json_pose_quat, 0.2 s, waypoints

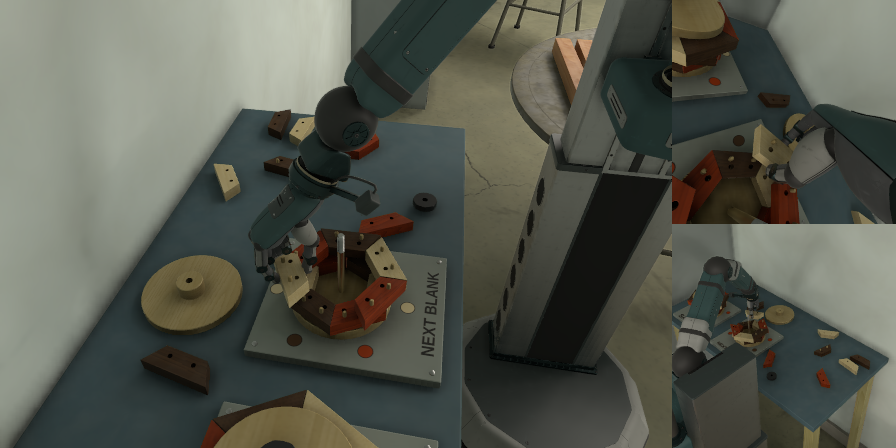R 377 -563 104, -5 11 -99, 46 -88 -12, 17, tips 15 26 124, 15 69 125, 7 45 63. Base. Camera 848 -402 631, -73 -15 -66, -19 98 -1
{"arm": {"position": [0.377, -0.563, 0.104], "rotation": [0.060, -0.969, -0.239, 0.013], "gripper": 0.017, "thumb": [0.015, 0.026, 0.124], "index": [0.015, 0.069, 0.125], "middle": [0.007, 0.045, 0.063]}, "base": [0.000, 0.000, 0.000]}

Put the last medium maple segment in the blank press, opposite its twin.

{"arm": {"position": [0.376, -0.561, 0.099], "rotation": [0.048, -0.969, -0.244, 0.012], "gripper": 0.002, "thumb": [0.017, 0.051, 0.116], "index": [0.019, 0.044, 0.117]}}
